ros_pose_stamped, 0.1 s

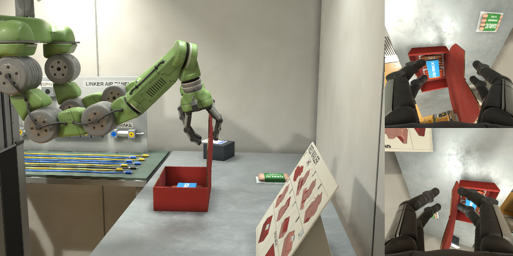R 642 -175 261, 25 16 -95, -97 -1 -26, 34, tips 18 -26 147, 18 25 146, -18 25 147, -18 -25 147. L 600 182 261, 24 -17 -96, 97 -2 24, 92, tips 18 54 147, 18 -53 147, -18 -53 147, -18 54 147. Base. Camera 702 -1568 531, -7 98 -17, 100 7 -1
right_pose: {position: {x: 0.6423, y: -0.1754, z: 0.2608}, orientation: {x: -0.710, y: 0.688, z: -0.036, w: 0.146}}
right_gripper: {position: 0.0345}
right_thumb: {thumb_x: 0.0184, thumb_y: -0.0257, thumb_z: 0.1471}
right_index: {index_x: 0.0184, index_y: 0.0248, index_z: 0.1465}
right_middle: {middle_x: -0.0184, middle_y: 0.0248, middle_z: 0.1465}
right_ring: {ring_x: -0.0184, ring_y: -0.0250, ring_z: 0.1468}
left_pose: {position: {x: 0.5997, y: 0.1824, z: 0.2609}, orientation: {x: 0.712, y: 0.686, z: 0.025, w: 0.146}}
left_gripper: {position: 0.0916}
left_thumb: {thumb_x: 0.0178, thumb_y: 0.0543, thumb_z: 0.1466}
left_index: {index_x: 0.0184, index_y: -0.0533, index_z: 0.1468}
left_middle: {middle_x: -0.0184, middle_y: -0.0534, middle_z: 0.1467}
left_ring: {ring_x: -0.0184, ring_y: 0.0540, ring_z: 0.1469}
base: {forward: 0.0000, left: 0.0000, turn_left: 0.000}

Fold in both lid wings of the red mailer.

right_pose: {position: {x: 0.6459, y: -0.1671, z: 0.2610}, orientation: {x: -0.700, y: 0.697, z: -0.031, w: 0.152}}
right_gripper: {position: 0.0347}
right_thumb: {thumb_x: 0.0184, thumb_y: -0.0256, thumb_z: 0.1472}
right_index: {index_x: 0.0184, index_y: 0.0253, index_z: 0.1466}
right_middle: {middle_x: -0.0184, middle_y: 0.0253, middle_z: 0.1466}
right_ring: {ring_x: -0.0184, ring_y: -0.0255, ring_z: 0.1470}
left_pose: {position: {x: 0.6465, y: 0.2009, z: 0.2596}, orientation: {x: 0.711, y: 0.686, z: 0.029, w: 0.150}}
left_gripper: {position: 0.0919}
left_thumb: {thumb_x: 0.0179, thumb_y: 0.0544, thumb_z: 0.1466}
left_index: {index_x: 0.0184, index_y: -0.0536, index_z: 0.1468}
left_middle: {middle_x: -0.0184, middle_y: -0.0538, middle_z: 0.1466}
left_ring: {ring_x: -0.0184, ring_y: 0.0547, ring_z: 0.1468}
base: {forward: -0.0001, left: 0.0001, turn_left: 0.000}
